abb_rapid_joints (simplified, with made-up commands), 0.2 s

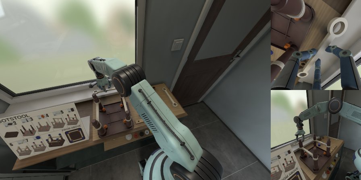R joints -24 54 53 -2 69 27, 603 274 163, -1 -1 -100, 100 -2 -1, 34, tips 0 -6 145, 26 23 147, -26 23 147. Torso joints 313. Base. Camera 44 187 743, 63 -19 -75, -29 -96 0
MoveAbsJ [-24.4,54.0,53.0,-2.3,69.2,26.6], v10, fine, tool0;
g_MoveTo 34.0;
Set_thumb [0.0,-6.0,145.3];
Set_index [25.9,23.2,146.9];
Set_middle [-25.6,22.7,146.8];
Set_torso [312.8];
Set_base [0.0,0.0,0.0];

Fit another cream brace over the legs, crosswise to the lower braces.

MoveAbsJ [-25.0,50.2,52.1,-2.3,74.1,27.0], v300, fine, tool0;
g_MoveTo 19.0;
Set_thumb [0.0,8.2,136.8];
Set_index [25.0,14.4,146.1];
Set_middle [-25.4,14.9,146.1];
Set_base [-0.2,0.1,0.0];
